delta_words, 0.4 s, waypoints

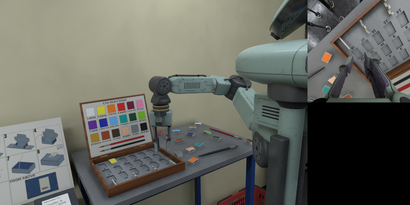R 15 345 801, -1 100 1, -99 -1 15, 30. Base. Camera 422, -1 20 98, 100 6 0

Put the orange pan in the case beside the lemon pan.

R right 113 down 11 near 1 cw 22
